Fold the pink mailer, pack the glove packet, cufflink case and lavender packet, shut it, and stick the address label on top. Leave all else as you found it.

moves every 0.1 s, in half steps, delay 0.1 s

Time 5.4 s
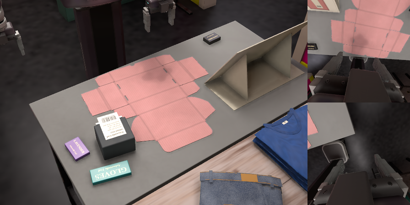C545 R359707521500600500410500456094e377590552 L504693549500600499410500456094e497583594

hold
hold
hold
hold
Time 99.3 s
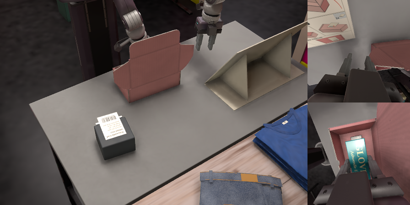C545 R491730537521597511546500411054e446622563 L550713540490599496403490480041e522619593

hold
L498500500500500498497
hold
L498498502500500500497
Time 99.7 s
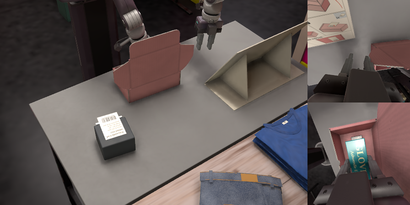C545 R491730538521597511546500411054e446622563 L550713541491599495402490480035e522619593

hold
L498496502500500500497
hold
R498518500500500496500 L498498500500500500497
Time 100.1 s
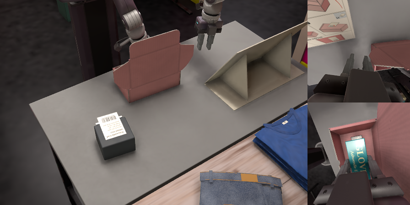C545 R491730537521597511546500411054e446622563 L550713541491599495402490480029e522619593

R496548502503500492500
R496566502505500492500 L498498502500500500497
R498566502 L498498502
R498554502 L498498502500500500497
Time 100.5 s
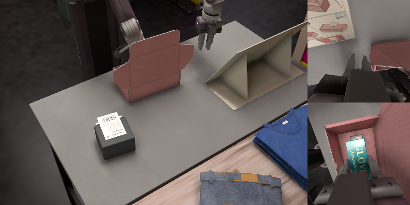C545 R491741537525596514546501411054e446632560 L550713540491599496403490480023e522620593

R498540502
R498524502 L498498502500500500497
R498508500498500498513
L498498502500500500497
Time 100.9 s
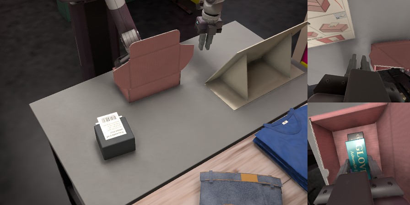C545 R491749538526596514546500411054e447638559 L550713540491599496403490480017e522620592

hold
L498498502500500500497
hold
L498496502498500500497
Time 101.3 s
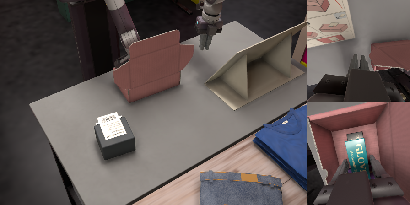C545 R491749537526596513546500411067e447638559 L550713540491599496403490480011e522620592

hold
L498498502500500498497
R498498502
hold
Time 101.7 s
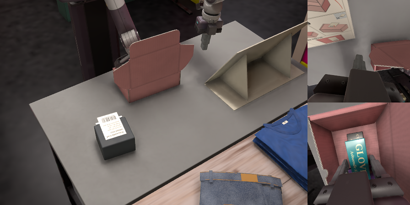C545 R491749537526596513546500411067e447638559 L550713541491599495402490480000e522619593

R498476502
R498442502
R498420502
R500414502
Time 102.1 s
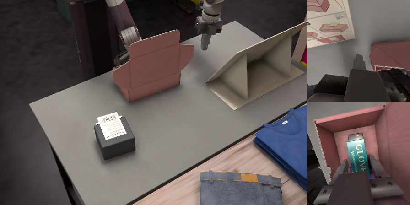C545 R491741538526596513546499411067e445629561 L550713540491600495402490480000e522619593

R500406502502518502500
R500394500502546504492
R500384498502564504500
R500380500504570504492
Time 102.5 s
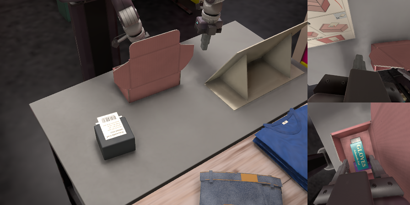C545 R491723537527596509531500405059e443615565 L550713540491600495402490480000e522619593

R500380500504570504500
R498380500503570506493
R499386494503570506500
R497394488503570506492
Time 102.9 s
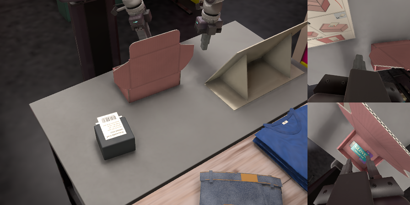C545 R491698537525597496480502402044e438596574 L550713541491600495402490480000e522619593

R499412468502570504500
R502436442502570504484
R502464418502570504500
R504484398500570502500
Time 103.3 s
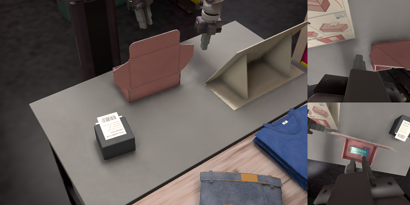C545 R492678528516598486429502429020e437591575 L550713541491600495402490480000e522620593

R502496416498552500500
R500500460498524500500
hold
hold
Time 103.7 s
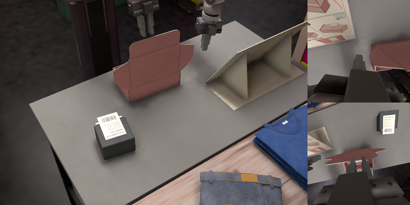C545 R493678513510598482411501454020e440596569 L550713540491600495402490480000e521619593

hold
hold
hold
hold
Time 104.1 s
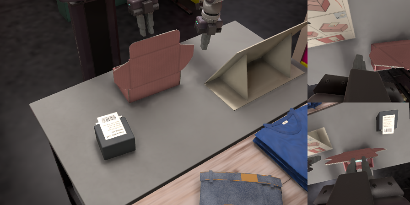C545 R493678514510598482411501454020e440596569 L550713541491600495402490480000e522619593

R498498502
R498498502
hold
hold
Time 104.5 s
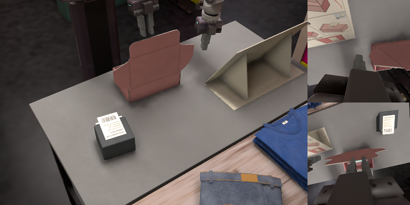C545 R493678514510598482411501454020e440596569 L550713541491600495402490480000e522619593

R498518500
R496534502502500502500
R494526503
R493508509
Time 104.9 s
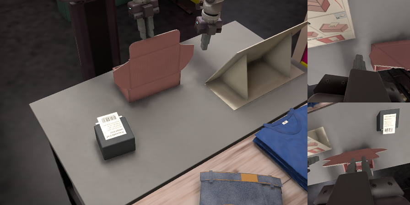C545 R492683514509598482411500454020e441598568 L550713540491600495402490480000e522619593

R488502523
R481502534
R478504538502500500500
R478506538
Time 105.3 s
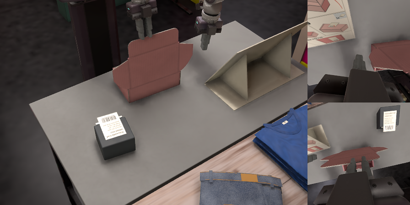C545 R490683519510598482411500454020e438594572 L550713541491600495402490480000e522619593

R480510538
R480512536
R483518533
R486526525
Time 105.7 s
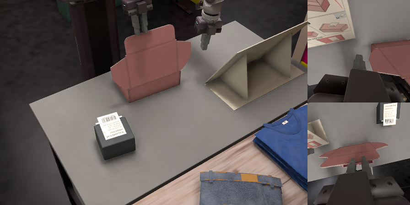C545 R486684526510598482411500454020e436591576 L549713541491600495402490480000e522620592

R488544521
R490562517
R495572508
R500564500
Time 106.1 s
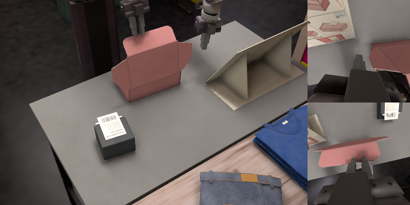C545 R484691530509598483411500454020e437592576 L549713541491600495402491480000e522620592

R503558494
R505554488
R508552481
R510546475
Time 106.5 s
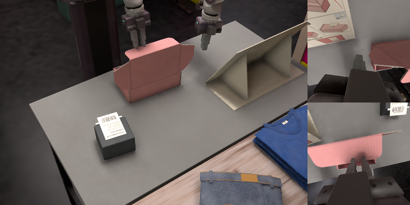C545 R485705528509598483411500454020e442602571 L550713541491600495402491480000e522619593

R508530483
R500506496
R491468515
R483438529
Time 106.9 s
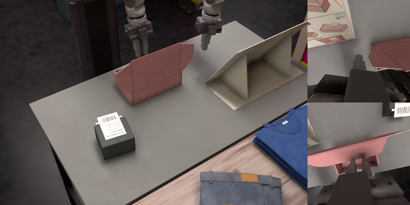C545 R486710525509598483411500454020e443605569 L550713540491600495402490480000e522619593

R485422527
R490424517
R490442503
R487464493502498502500
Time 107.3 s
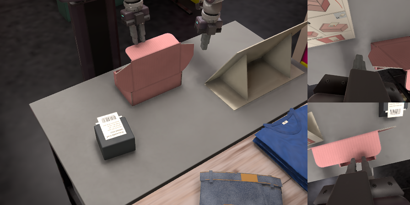C545 R484696530510598483411500454020e438594575 L550713541491600495402490480000e522619593

R476482476504494500500
R464496458506490501497
R444504436510486501500
R431506419512482501495
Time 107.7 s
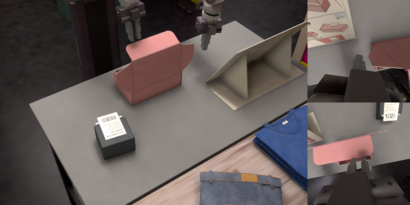C545 R479691525510599486413501450017e434593573 L550713541491599495402490480000e522619593

R426508413512482501500
R426510413512482501496
R429512419510482501500
R437518428506484501500
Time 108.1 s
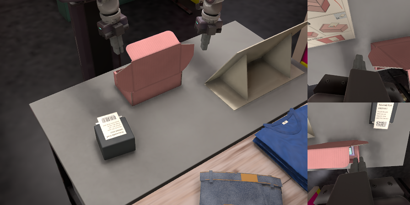C545 R465693506510599497421507439006e428599559 L550713540491600495402490480000e522619593

R451536445504486500500
R467558463502490500494
R484580480502496502500
R495586493502500502500
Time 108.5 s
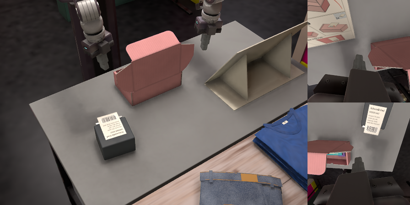C545 R454703493511599504428510431000e424613546 L549713540491600495402491480000e521619593

R500556502
hold
R500500504
hold
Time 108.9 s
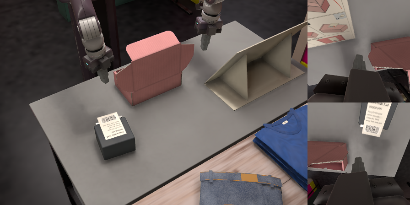C545 R453713493510599505428510432000e425618544 L550713540491600495402491480000e521619593

R502498500500498500500 L498498502
R521498492498492500500 L490498495500498502500
R538500486496488500500 L481500490500496502500
R537498488496488498500 L481500492498496500500
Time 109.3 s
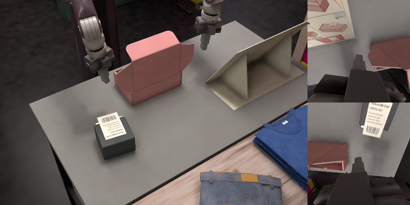C545 R456713491510599504430510429000e427621543 L548713540491599495403490479000e521620592

R529498493496490498500 L482498494
R522496500496494498500 L484496498
R517498510 L486496501
R504498522502498502500 L485498513
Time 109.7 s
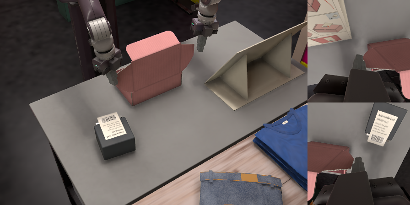C545 R462713490510599503435509425000e429623543 L545713538491599494403490478000e519618592

R489498531506500503500 L479498526
R483498534 L477498532
R481498534502502500500 L477498532502496500500
R487498529502514502500 L480498524502484502500
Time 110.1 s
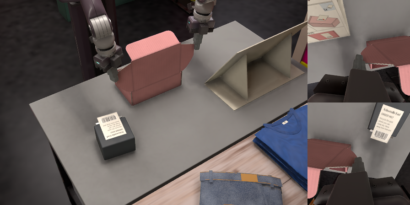C545 R461714495509599505435510425000e429619545 L541713542491599494403490478000e517614593

R494498524504528502500 L482498516504472502500
R500498526504528500500 L479498514504472502500
R503498532504524500500 L473498513502476502500
R506498541504522500500 L460498514502478502500
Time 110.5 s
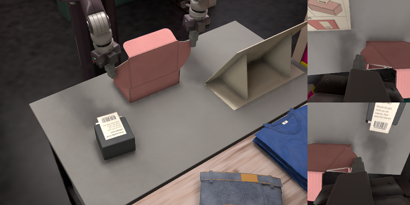C545 R459714501508600505423509437000e429614548 L537713547492600495409490461000e515610595

R512498545502522498500 L453498512502480502500
R518498546502516498500 L451498507500486502500
R524498542 L452498499500492502500
R532498539502502500500 L451498489
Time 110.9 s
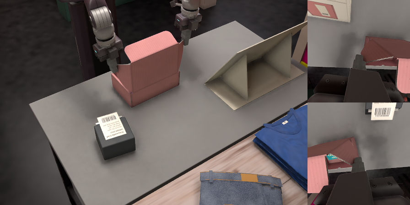C545 R461713510509600505415510448000e431610553 L528713549492600494414490450000e510606595

R531498531 L457498486
R506498505 L492498497
R474498475500498498500 L533498511
R466498459500496498500 L551498511498504502500
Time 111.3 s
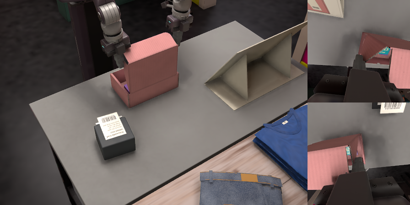C545 R465713514508600505415510448000e433610554 L523713547492600495415490449000e507606594

R472498455498492500500 L552498503498508502500
R488498463498486500500 L539498494498514500500
R501498472498480500500 L525498486498520498500
R515498473496466498500 L516500475496534498500
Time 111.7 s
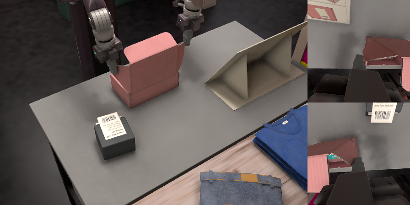C545 R460713504509599506420510442000e429614549 L534713547490599494411489456000e514609595

R522498476494458497500 L511498467496542498500
R517498486496470498500 L506498476498530498500
hold
hold
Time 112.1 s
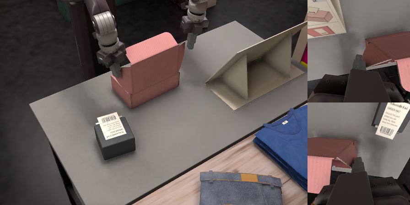C545 R464713499509599506435510424000e431617547 L536713541490599495403490478000e515613593

R498498504
hold
hold
R500498502
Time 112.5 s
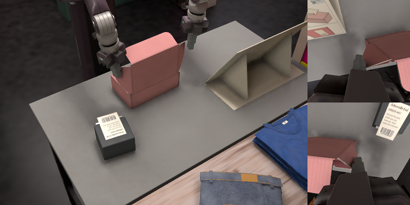C545 R464713499509599505435510424000e431617547 L536713542491599495403490478000e515613593

hold
hold
R513496495498494500500 L490496501498494500500
R527494489498488500500 L480496496498488500500
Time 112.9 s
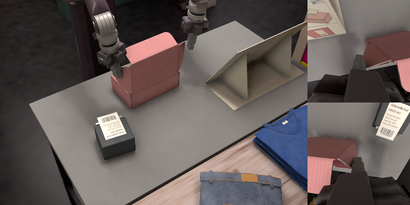C545 R464713499509599505436510424000e432618547 L536713541491599495403490477000e514613593

R528496497500492500500 L469496485
R523498512502500500500 L460498476
R516500520502514500500 L462498478
R508500519502526502500 L469500487500496500500
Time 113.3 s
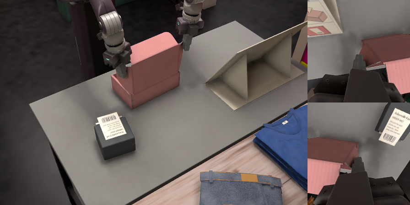C545 R470713499508599506438510422000e435620548 L529713538491599494404490473000e510612591

R504500516504534502500 L475502494500488500500
R505500513504538500500 L478502498502478500500
R505500511502530500500 L486500501504470502500
R503498508502518502500 L490500501504466502500
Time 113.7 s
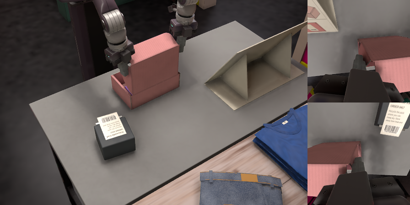C545 R471713502509599506420511440000e435618549 L524713536492599494408490461000e508612590

R501498506502514502500 L490498501502464502500
R501498506502512500500 L492498501502466502500
R499498506500508500500 L494498501502478500500
hold
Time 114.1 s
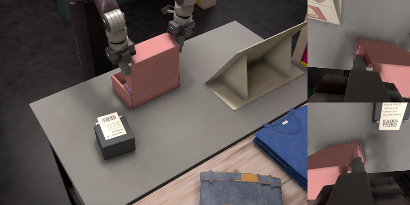C545 R471713503509599506415510448000e435618549 L523713536491599494421489440000e507612590

R500498502500500500500
hold
hold
R491516513500494500500 L493516511498508500500
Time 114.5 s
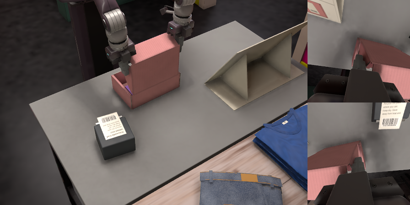C545 R471713503508599506415510449000e435618549 L523713536492599494422490439000e507612590

R484534523498490500500 L486532521498514500500
R479538530 L481536528500510500500
R476532536 L479532532500504500500
R474530540500498500500 L476530538
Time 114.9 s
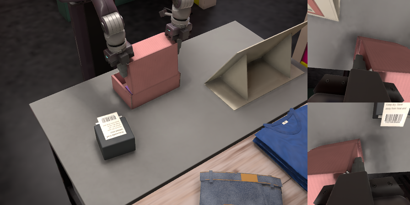C545 R468720507508600506417510445000e434618550 L520719540491599494418489444000e506613590

R472530540 L474530540
R472528540 L472528540
R472530542 L472532543
R474534538 L474538540
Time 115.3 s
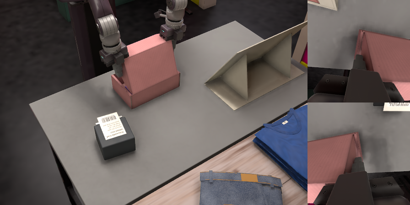C545 R462726516509599505418510444000e433616552 L514725548491599493417489445000e504612591

R477538534 L478540538
R477540530 L482542536
R475536526 L485540533
R484522519 L490524523502500500500
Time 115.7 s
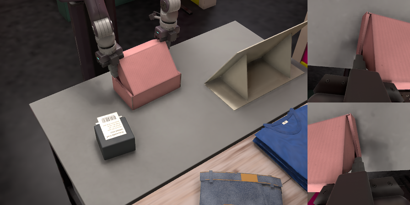C545 R458733522509599505418510444000e432618552 L510732555492599493417489445000e503614591

R493500507500496500500 L495508512
R497462490498476498500
R496434478496452498510
R496428482496440502500
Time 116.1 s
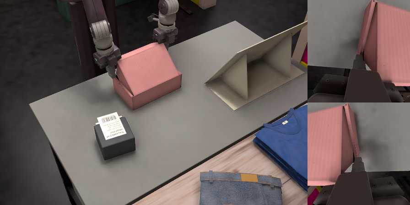C545 R455731522509599506425510434000e430614553 L509735558491599494417489445000e503616591

R497434490494438503515
R498440496494438503500
R500446502493438505512
R504448504493438505500
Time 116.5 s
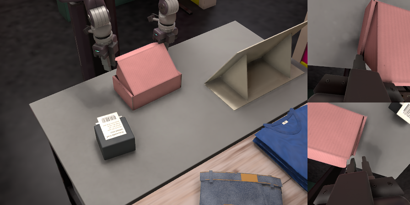C545 R455718520506600504458506410021e429607556 L509735558491599494417489445000e503616591

R507450507493438505516
R517458514496440504500
R530468523496440504519
R551484537498444502500
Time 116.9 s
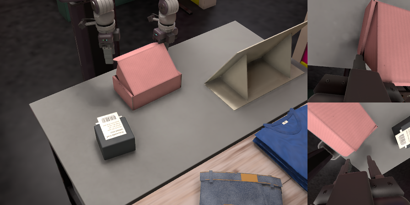C545 R457708521501600501503501400049e429601561 L509735558491599494417489445000e503616591

R568496549500448500522
R579506558500448500500
R577506556500450500500
R549504537500468500500
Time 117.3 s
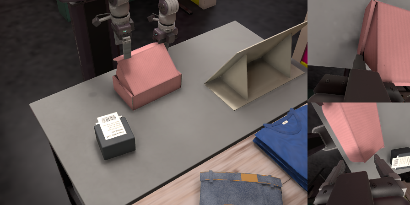C545 R473707532499600500548500412090e439601569 L509735558491599494417489445000e503616591

hold
R500498502
R498498500
R498502502500500498500
